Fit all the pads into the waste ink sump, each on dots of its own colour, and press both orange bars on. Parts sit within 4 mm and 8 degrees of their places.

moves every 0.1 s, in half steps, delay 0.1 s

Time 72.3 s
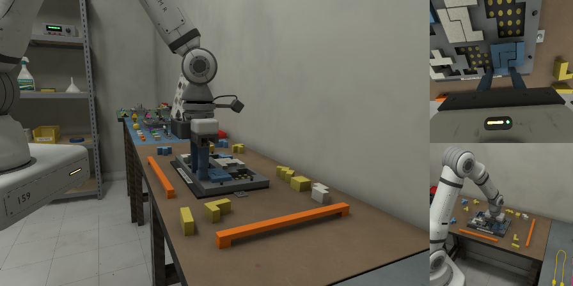C513 R488547382500600500538500407036e431415378

R498496500
R498482498
R500464490500500500524
R499456460500504500500
R497458424500506500500
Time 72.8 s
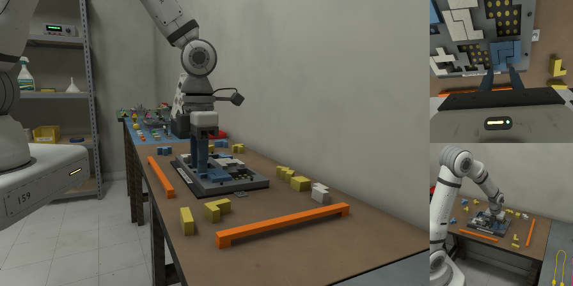C513 R488541381500600500538500407035e428414377

R495474398500508500500
R492492386500508500500
R494500384498508500500
R494502386498510500500
R495510402498508500500
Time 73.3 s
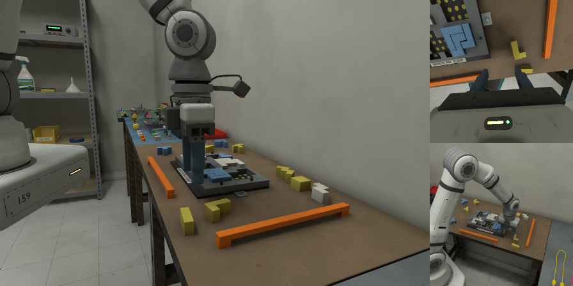C513 R487537352500600500530500405059e424411366

R495518422498506500500
R497518456
R500512482
R500506496
R500502500500500500500
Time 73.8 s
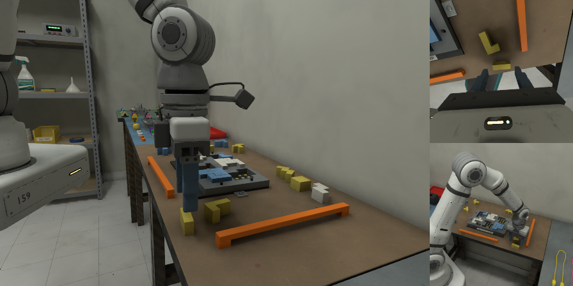C513 R487541338500600500527500404059e426414358

hold
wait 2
R502510500
R502524500
R500532500500502500500
R498532502500502500485
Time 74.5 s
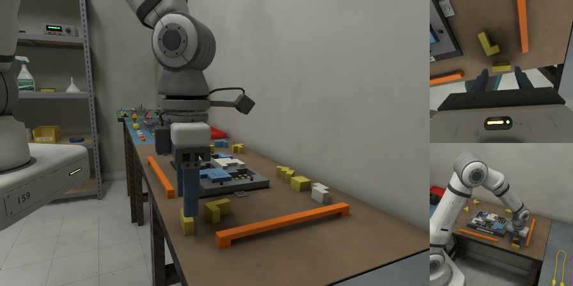C513 R487543338500600500527500404059e428415357

R500522502
R500510500
hold
hold
R500502500500500500496
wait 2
R500484500
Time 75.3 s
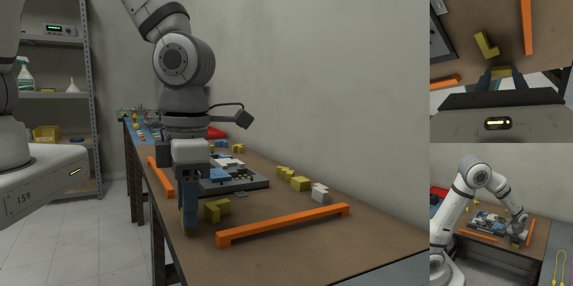C513 R487548338500600500526500403046e431417356

R500464504500504500500
R500446524500520500500
R503442550500538500500
R505462572500554500500
R507486586502566500500
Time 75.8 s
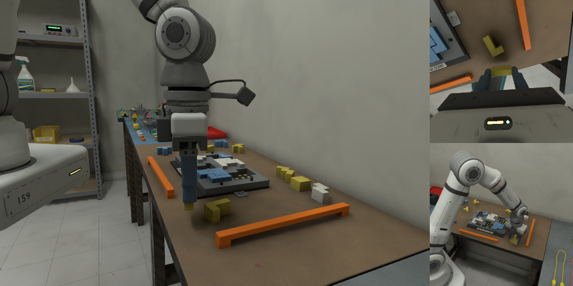C513 R487538344500600500511500401046e425413361

R507498592502572500500
R507500592502572500500
R507498592502572498500
R507500592502572498500
R507500592502572500500
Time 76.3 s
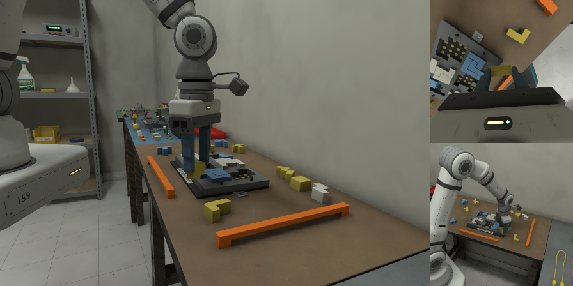C513 R489536368500600500449500414046e424411371

R507502588502570500500
R507508576502560500500
R503512560502548500500
R503512536502530500500
R502510514500514500500
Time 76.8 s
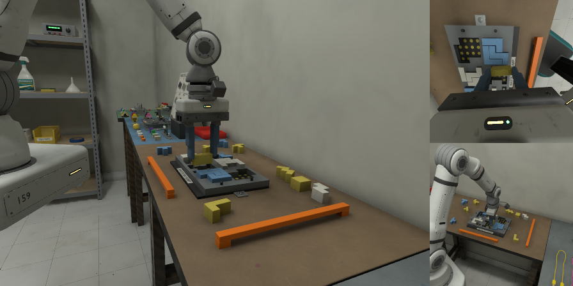C513 R490538390500600500410500457046e426413380

R500506504
hold
hold
hold
hold
hold
